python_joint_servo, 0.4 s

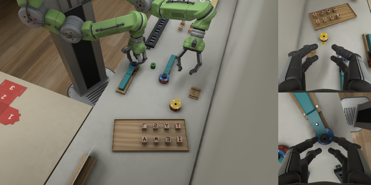R joints -42 -12 61 60 126 140 -11, 390 82 49, 0 0 -100, -100 2 0, 36, tips 17 -26 146, 18 26 147, -18 17 146, -18 -16 146. L joints 10 15 52 42 77 -117 62, 652 150 149, 26 -56 -78, -91 -42 0, 36, tips 18 26 147, 18 -26 146, -18 -26 147, -18 26 146. Torso joints 718. Base. Camera 961 -431 874, -41 38 -83, 68 73 0
right.servo_j([-0.738, -0.207, 1.060, 1.050, 2.191, 2.452, -0.188])
right.gripper.move(0.036)
right.move_thumb(0.017, -0.026, 0.146)
right.move_index(0.018, 0.026, 0.147)
right.move_middle(-0.018, 0.017, 0.146)
right.move_ring(-0.018, -0.016, 0.146)
left.servo_j([0.183, 0.256, 0.902, 0.729, 1.338, -2.049, 1.078])
left.gripper.move(0.036)
left.move_thumb(0.018, 0.026, 0.147)
left.move_index(0.018, -0.026, 0.146)
left.move_middle(-0.018, -0.026, 0.147)
left.move_ring(-0.018, 0.026, 0.146)
torso.move(0.718)
base.move(0.000, 0.000, 0.000)

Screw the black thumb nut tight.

right.gripper.move(0.035)
right.move_thumb(0.019, -0.025, 0.146)
right.move_index(0.018, 0.026, 0.146)
right.move_middle(-0.018, 0.025, 0.147)
right.move_ring(-0.018, -0.025, 0.147)
left.move_thumb(0.018, 0.025, 0.146)
left.move_index(0.018, -0.026, 0.147)
